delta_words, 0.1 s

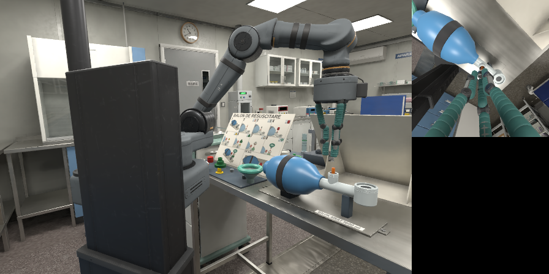R 344 141 594, 0 100 0, 92 0 39, 14. Base. Camera 1199, -1 15 99, 100 4 0

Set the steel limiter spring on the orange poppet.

R right 3 down 8 near 5 tipaway 0 close 4 B500500500
